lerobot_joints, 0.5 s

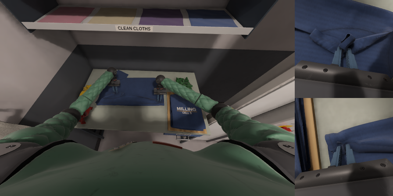R joints 36 29 -62 88 66 -103 51, 627 -118 822, -47 0 -88, 1 100 -1, 13. L joints 31 30 -37 74 51 -112 23, 726 331 823, -47 0 -88, 1 100 0, 14. Torso joints 919. Base. Head 0 58. Camera 134 1 1663, 52 0 -85, 0 -100 0
{"right_j1.pos": 36.0, "right_j2.pos": 28.9, "right_j3.pos": -61.8, "right_j4.pos": 88.1, "right_j5.pos": 65.7, "right_j6.pos": -102.7, "right_j7.pos": 51.0, "right_grip.pos": 12, "left_j1.pos": 31.1, "left_j2.pos": 29.6, "left_j3.pos": -37.2, "left_j4.pos": 73.7, "left_j5.pos": 51.1, "left_j6.pos": -112.0, "left_j7.pos": 22.9, "left_grip.pos": 13, "t1.pos": 919.2, "forward.pos": 0.0, "left.pos": 0.0, "turn_left.pos": 0.0, "pan.pos": -0.1, "tilt.pos": 58.0}

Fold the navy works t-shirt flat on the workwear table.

{"right_j1.pos": 36.0, "right_j2.pos": 29.1, "right_j3.pos": -61.8, "right_j4.pos": 88.1, "right_j5.pos": 65.7, "right_j6.pos": -102.7, "right_j7.pos": 50.9, "right_grip.pos": 33, "left_j1.pos": 31.9, "left_j2.pos": 30.5, "left_j3.pos": -39.2, "left_j4.pos": 73.6, "left_j5.pos": 53.0, "left_j6.pos": -111.0, "left_j7.pos": 23.6, "left_grip.pos": 28, "t1.pos": 919.1, "forward.pos": 0.0, "left.pos": 0.0, "turn_left.pos": 0.0, "pan.pos": -0.2, "tilt.pos": 57.9}
